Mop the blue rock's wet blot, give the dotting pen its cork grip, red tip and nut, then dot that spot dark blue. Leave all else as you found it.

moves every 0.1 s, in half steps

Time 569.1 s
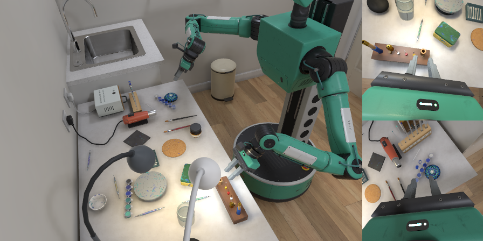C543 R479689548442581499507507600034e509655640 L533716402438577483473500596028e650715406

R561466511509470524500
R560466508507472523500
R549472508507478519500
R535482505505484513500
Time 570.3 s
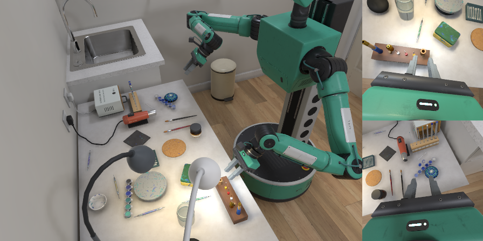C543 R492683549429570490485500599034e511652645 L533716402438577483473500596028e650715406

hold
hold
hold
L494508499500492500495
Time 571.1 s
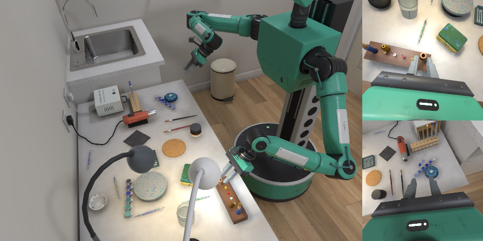C543 R492683549429570490486500599034e511652645 L526722401441577477464500593023e645718409

L475526493500498500500
R502498501 L487518494
L495512497
L498506499
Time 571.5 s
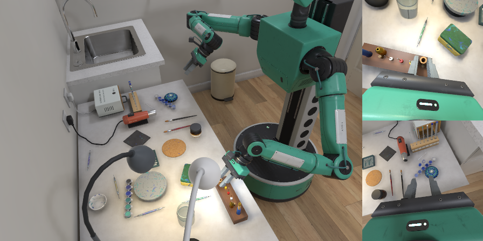C543 R492682549429570490485500599034e511652645 L524726400440577476463500593023e642720410

hold
hold
hold
L502500501
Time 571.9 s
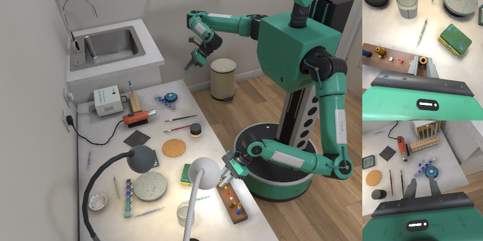C543 R492683549429570490485500599034e511652645 L524726400440577476463500593023e642720410

L502496501500500500477
hold
hold
hold
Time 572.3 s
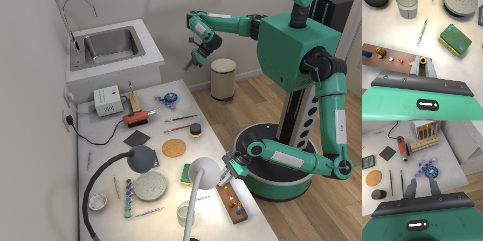C543 R492683549429570490485500599034e511652645 L524725400440577477463500593016e642720410

L502496501
L502490501
L502478501
L507464503
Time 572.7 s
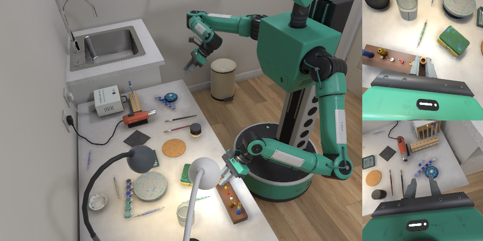C543 R492683549429570490485500599034e511652645 L524723400440577477463500593016e642719410

L515450505
L528442502
L538444494
L547456467e531478481
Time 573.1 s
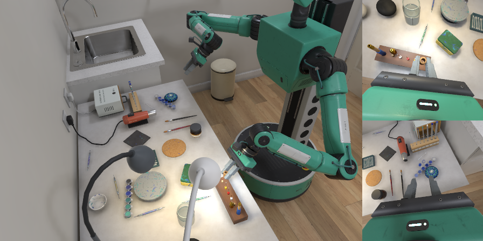C543 R492683549429570490485500599034e511652645 L530712399440577476463500593016e643715406

L548466439e542474480
L549472424e547470480
L551474420e548470483
L551474418
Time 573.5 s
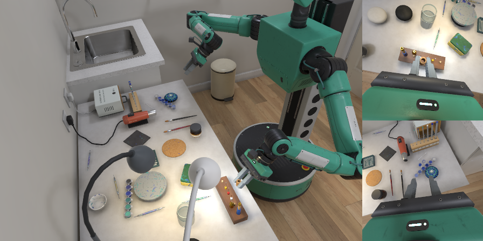C543 R492683549429570490485500599034e511652645 L540707383440577477464500593016e653709402

L545476422
L527482438
L507492457
L497500479
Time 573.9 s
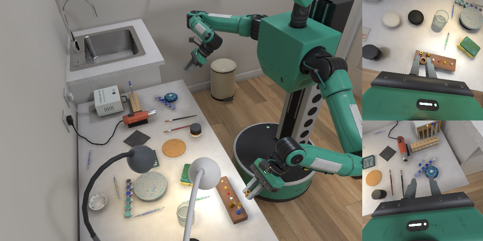C543 R492683549429570490485500599034e511652645 L544704371440577477464500593016e658704400

L496506494
hold
hold
hold
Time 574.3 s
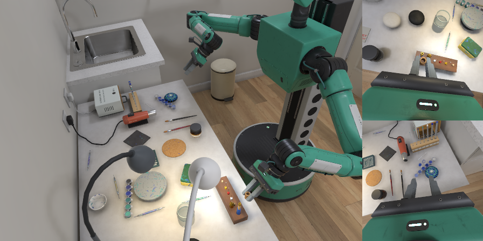C543 R492683549429570490485500599034e511652645 L544705371440577477463500593016e658705400

L493500497
L484502492
L475504488
L470506488
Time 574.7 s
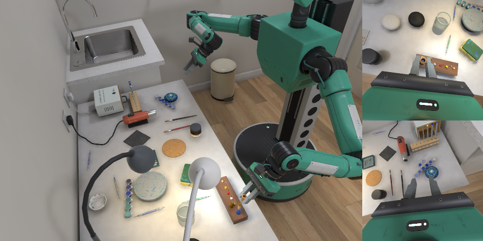C543 R492683549429570490485500599034e511652645 L540706368440577477463500593016e655705400

L477510492
L491512496
L498516499
L502522501
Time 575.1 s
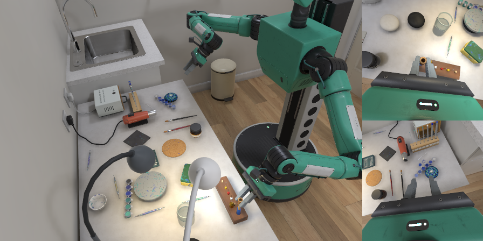C543 R492683549429570490485500599034e511652645 L537710367440577477463500593016e652706400

L501530503
L501534503e502520514
L501532503
L502522501
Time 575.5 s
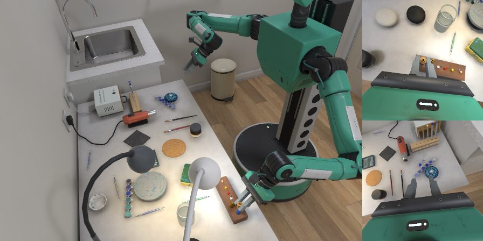C543 R492683549429570490485500599034e511652645 L537717367440577477463500593016e653709402

L502510501
hold
hold
L501496503500500500510
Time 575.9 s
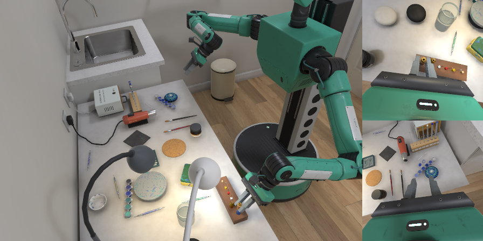C543 R492683549429570490485500599034e511652645 L537718367440577477463500593016e654709403

L501496503500500500509
hold
hold
L504498502
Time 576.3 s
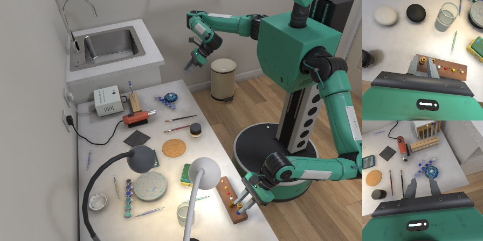C543 R492683549429570490485500599034e511652645 L537718367440577477463500593025e654709403

L509496504
L518494508
L528490515
L534490522498500499491
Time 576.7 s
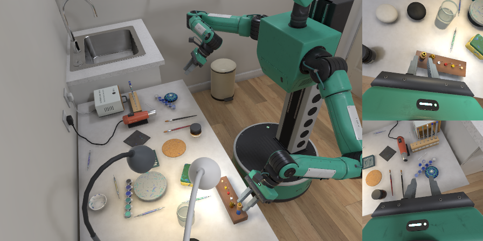C543 R492683549429570490485500599034e511652645 L541717369440577477463500593025e657709403

L526488539498502499500
L513486552500504500500
L500484566500506500500
L491484575500508500500
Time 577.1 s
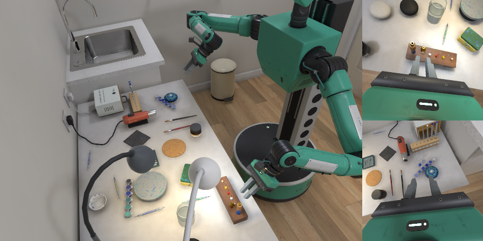C543 R492683549429570490486500599034e511652645 L544714379440577478466500594016e661709403

L485486575500508500500
L485490566502506501500e475516506
L486496540
L486504516500502500500
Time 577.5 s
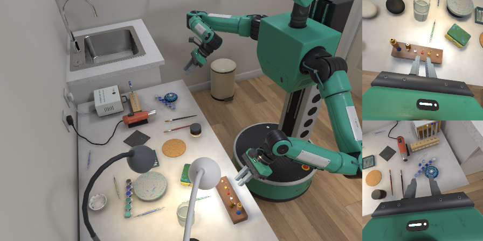C543 R492683549429570490485500599034e511652645 L540713391439577480469500595016e658711404

R502498501
hold
hold
hold
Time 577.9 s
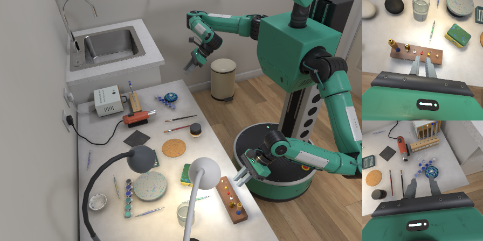C543 R492683549429570490485500599034e511652645 L539714391439577480470500595016e657712404

L493508497
L483518494
L471532491
L467540487
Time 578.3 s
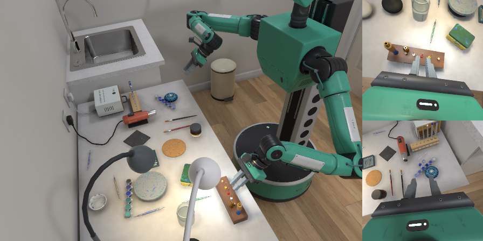C543 R492683549429570490485500599034e511652645 L535719390439577481470500595016e654713405

L470538488
L477530492
L486520496
L492512498
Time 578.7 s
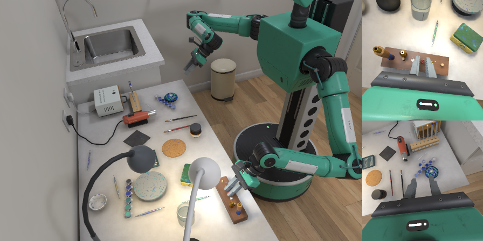C543 R492683549429570490485500599034e511652645 L531725388439577481470500595016e651716407

hold
hold
hold
L502498501500500500484
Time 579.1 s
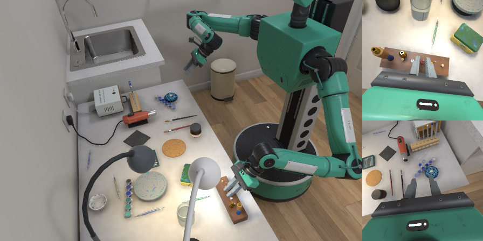C543 R492683549429570490485500599034e511652645 L530725388439577481470500595016e650716407

hold
hold
hold
L501492503
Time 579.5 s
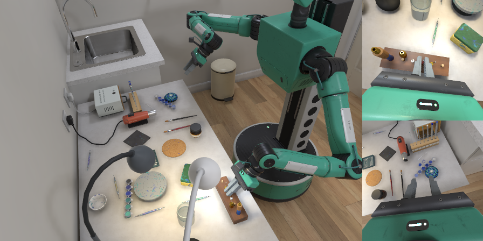C543 R492683549429570490485500599034e511652645 L530725388439577481470500595007e650716407

L501484503
L504472502
L505460503
L516448503
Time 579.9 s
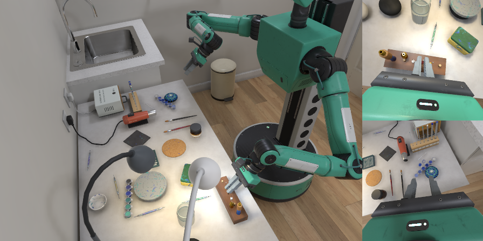C543 R492683549429570490485500599034e511652645 L531719388439577481470500595007e650714406

L528438502
L539438487e518476484
L546446464e527474484
L550454444e534470483
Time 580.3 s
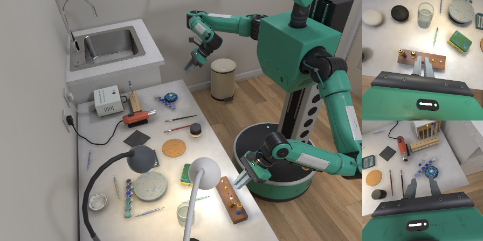C543 R492683549429570490485500599034e511652645 L539708383439577481470500595007e654709402

L552456431e537468482
L540464437
L518478451
L500492471
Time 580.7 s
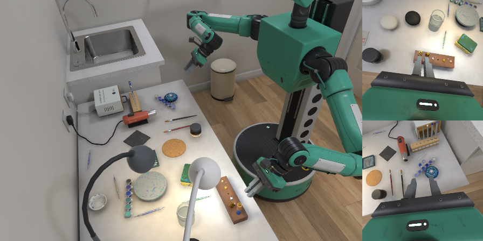C543 R492683549429570490485500599034e511652645 L545702371439577481470500595007e659703399

L494502489
L498504499
hold
hold
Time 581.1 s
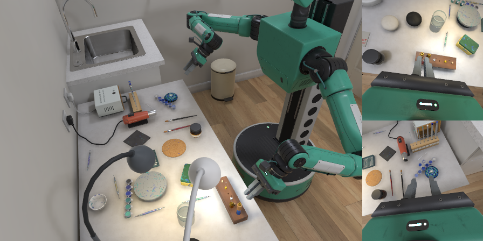C543 R492683549429570490485500599034e511652645 L544703370439577481470500595007e659703399

L501498503
hold
hold
L496498500
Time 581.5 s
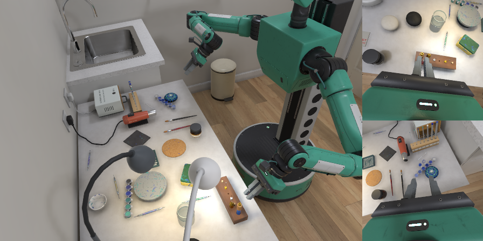C543 R492683549429570490485500599034e511652645 L544703370439577481470500595007e659703399

L488500497
L477502492
L471502491
L471502491
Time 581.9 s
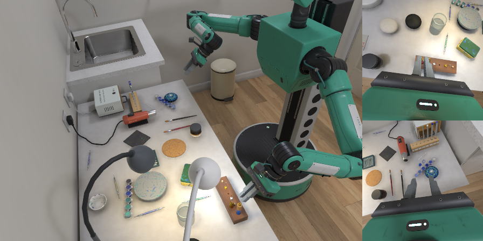C543 R492683549429570490486500599034e511652645 L539704368439577481470500595007e654703398

L478504494
L488506497
L496510500
L502508501
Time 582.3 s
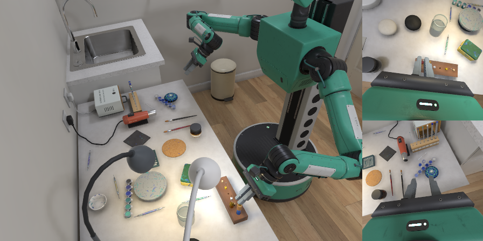C543 R492683549429570490485500599034e511652645 L536706367439577481470500595007e651704398

L502506501
hold
L501500503
hold
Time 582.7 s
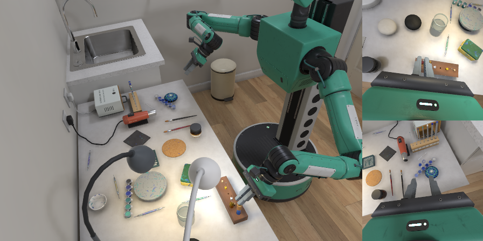C543 R492683549429570490485500599034e511652645 L536706367439577481470500595007e652704399

hold
L502504501
L502508501
L501512503
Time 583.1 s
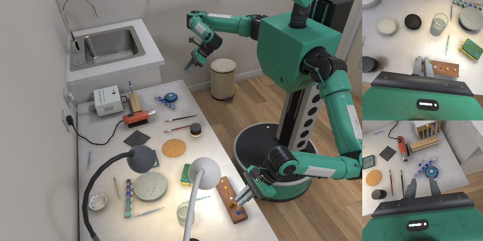C543 R492683549429570490485500599034e511652645 L537707367439577481470500595007e652704399

L501516503
L501518503
L502516501
hold
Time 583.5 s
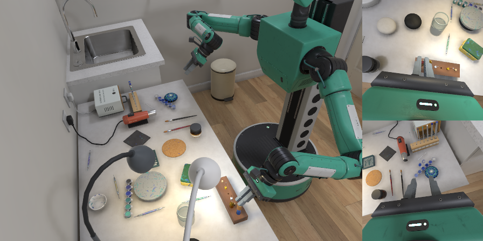C543 R492683549429570490485500599034e511652645 L537708367438576480470500595007e653705399

hold
hold
L499510502
L499506502
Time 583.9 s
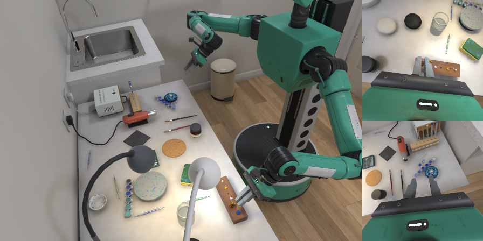C543 R492683549429570490485500599034e511652645 L537708367438576480470500595007e653705399

L500502500
L500498500501500498510
L502496501500500500509
hold
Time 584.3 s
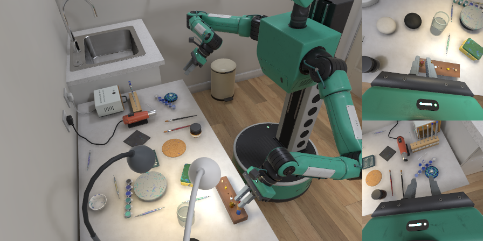C543 R492683549430570490485500599034e511652645 L537709367439577481470500595016e652705399

hold
hold
L509496504
L518494508e511504505
